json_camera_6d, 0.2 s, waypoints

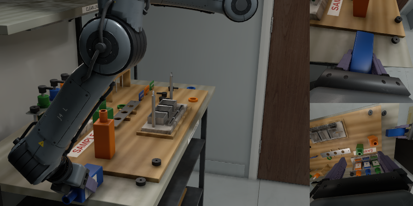R -122 -147 1185, 0 94 34, -29 33 -90, 94. L -188 210 1043, 26 44 86, 93 12 -34, 54. Base. Camera 580, 0 -94 -34
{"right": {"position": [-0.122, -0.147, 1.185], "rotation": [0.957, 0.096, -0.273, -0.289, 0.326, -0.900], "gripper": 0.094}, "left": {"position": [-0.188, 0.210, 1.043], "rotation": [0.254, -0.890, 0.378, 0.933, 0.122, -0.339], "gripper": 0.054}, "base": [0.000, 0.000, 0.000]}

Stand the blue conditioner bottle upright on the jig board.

{"right": {"position": [-0.122, -0.147, 1.185], "rotation": [0.957, 0.096, -0.273, -0.289, 0.326, -0.900], "gripper": 0.094}, "left": {"position": [-0.188, 0.190, 1.036], "rotation": [0.336, -0.874, 0.352, 0.907, 0.200, -0.370], "gripper": 0.044}, "base": [0.000, 0.000, 0.000]}
